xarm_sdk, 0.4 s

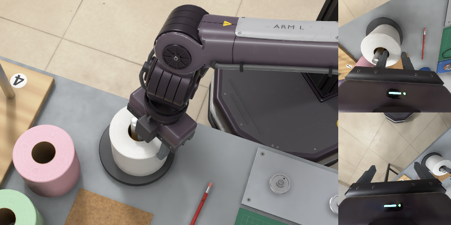R 503 -93 278, 0 0 -100, 0 100 0, 110. L 612 222 118, 15 5 -99, -34 94 -1, 39. Camera 769 536 1020, -21 -36 -91, -90 43 4
right.set_servo_cartesian([503.5, -92.6, 277.5, -179.9, -0.1, 179.9])
right.set_gripper_position(850)
left.set_servo_cartesian([611.7, 222.3, 117.9, -179.4, 9.2, -160.1])
left.set_gripper_position(300)

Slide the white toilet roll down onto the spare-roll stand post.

right.set_servo_cartesian([503.3, -92.8, 277.6, -180.0, 0.0, 180.0])
left.set_servo_cartesian([594.1, 228.4, 192.5, -179.5, 9.2, -160.0])
